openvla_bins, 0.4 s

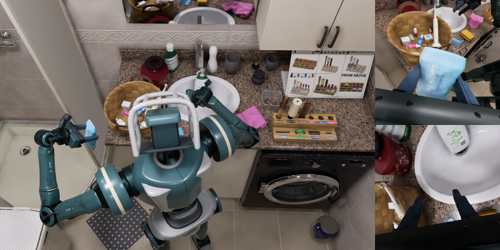R 15 -122 1636, -28 5 96, 90 36 25, 60. L -417 32 1410, 61 -9 79, 64 64 -42, 61. Base. Camera 2327, -2 -54 -84

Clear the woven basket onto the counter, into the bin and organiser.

126 161 119 77 142 192 138 128 128 128 128 128 128 137 128 128 128
